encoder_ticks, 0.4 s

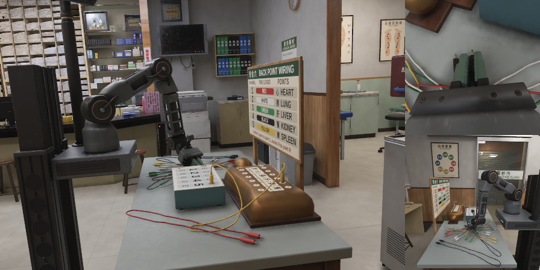R joints -27 56 119 -91 59 -8, 454 17 31, 44 -74 -51, -86 -52 1, 10. Torso joints 546. Base. Camera 323 -1284 390, 11 98 -16, 99 -12 -6
1746,2680,3398,1016,2722,1962,10,546,0,0,2048

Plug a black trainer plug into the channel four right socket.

1813,2505,3423,1230,2668,1821,0,546,0,0,2048
